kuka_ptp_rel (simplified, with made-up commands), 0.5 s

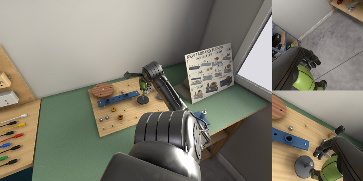R joints -26 35 64 119 28 -95 29, 205 -629 114, -1 -1 -100, 43 -90 0, 30, tips 14 24 124, 24 70 126, 7 69 125, -10 40 66, -22 39 60. L joints -47 58 93 132 68 -109 41, 221 533 284, 1 1 -100, -71 -71 -1, 41, tips 15 -19 124, 21 -75 125, 4 -75 125, -13 -75 121, -28 -76 109. Torso joints 466. Base. Head -70 40. Camera 48 -80 595, 26 -72 -64, -94 -34 0

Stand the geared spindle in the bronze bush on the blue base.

R: PTP_REL {A1 0.01, A2 -2.92, A3 -2.99, A4 -2.08, A5 -2.62, A6 5.07, A7 -0.34}
R: GRIP(18.4)
R: SET_thumb({thumb_x 0.8, thumb_y 5.2, thumb_z -0.5})
R: SET_index({index_x -0.1, index_y -4.3, index_z -0.7})
R: SET_middle({middle_x 0.0, middle_y -3.5, middle_z -0.5})
R: SET_ring({ring_x -0.1, ring_y -0.1, ring_z 0.3})
R: SET_little({little_x 0.7, little_y 0.2, little_z -1.2})
L: GRIP(40.4)
